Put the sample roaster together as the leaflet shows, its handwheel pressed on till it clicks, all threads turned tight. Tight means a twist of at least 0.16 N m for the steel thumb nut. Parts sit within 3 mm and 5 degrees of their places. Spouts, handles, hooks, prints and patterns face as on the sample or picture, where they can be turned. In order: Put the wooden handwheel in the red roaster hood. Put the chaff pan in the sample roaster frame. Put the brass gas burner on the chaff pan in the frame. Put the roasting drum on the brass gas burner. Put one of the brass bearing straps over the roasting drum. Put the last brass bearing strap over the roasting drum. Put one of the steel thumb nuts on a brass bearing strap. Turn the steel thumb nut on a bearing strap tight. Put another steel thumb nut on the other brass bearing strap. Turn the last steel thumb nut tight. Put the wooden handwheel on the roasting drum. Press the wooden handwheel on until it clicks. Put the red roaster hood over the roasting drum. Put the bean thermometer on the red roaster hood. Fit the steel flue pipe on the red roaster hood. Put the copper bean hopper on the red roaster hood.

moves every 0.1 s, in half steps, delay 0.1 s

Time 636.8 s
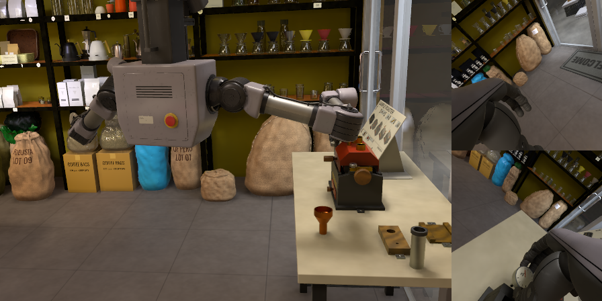C516 R600622682500600500500500600029t515524624i522568626m505567625r488543555l472540550e583579579 L389590757500600500467500406055t515488624i524418625m505418625r489460566l473462559e346601689

R500446500e503444498 L500446500e504454507
R500452500e502452499 L500452500e503458505
R500458500e500458500 L500458500e501460502
R500462500e500462500 L500464500e500462500
R500462500e500460500 L500462500e500462500
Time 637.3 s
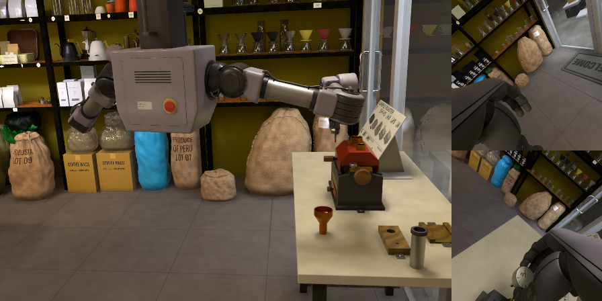C516 R600609682500600500500500600029t515524624i522568626m505567625r488543555l472540550e583566578 L389577757500600500467500406055t515488624i524418625m505418625r489460566l473462559e346589690

R500464500e500464500 L500464500e499462498
R500464500e500464500 L500462500e499462498
R500462500e500462500 L500462500e500462500
R500462500e500462500 L500462500e499462498
R500462500e500462500 L502464499e499462498
